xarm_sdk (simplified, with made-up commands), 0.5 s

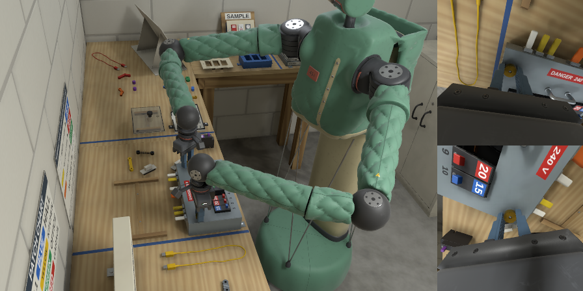R 701 -120 77, 0 0 -100, 96 28 0, 24. L 811 136 77, 0 -1 -100, -35 -94 0, 24. Base. Camera 1388 973 1137, -49 -63 -60, -82 58 5
right.set_servo_cartesian([700.7, -120.2, 77.4, 179.7, 0.0, 106.1])
right.set_gripper_position(188)
left.set_servo_cartesian([811.5, 136.2, 77.5, 179.8, -0.3, -20.4])
left.set_gripper_position(188)
base.move(0.0, 0.0, 0.0)

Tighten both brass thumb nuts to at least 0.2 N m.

right.set_servo_cartesian([699.8, -121.2, 76.8, 180.1, -0.2, 43.0])
right.set_gripper_position(139)
left.set_servo_cartesian([811.5, 136.6, 77.7, 180.4, -0.3, -83.8])
left.set_gripper_position(143)
base.move(-0.1, 0.0, 0.0)
